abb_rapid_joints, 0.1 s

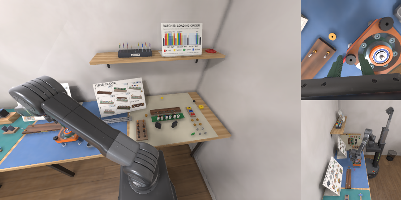R joints -62 59 53 0 68 105, 433 551 110, 0 0 -100, -69 -72 0, 39. Torso joints 495. Base. Head -9 41. Camera -86 -9 723, 74 -11 -66, -15 -99 0
MoveAbsJ [-61.6,59.3,52.6,-0.1,67.8,105.3], vmax, fine, tool0;
g_MoveTo 38.6;
Set_torso [495.3];
Set_base [0.0,0.0,0.0];
Set_head [-8.5,41.4];

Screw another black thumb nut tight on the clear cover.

MoveAbsJ [-61.5,59.4,52.5,0.0,67.9,89.8], vmax, fine, tool0;
Set_base [0.0,-0.1,0.0];
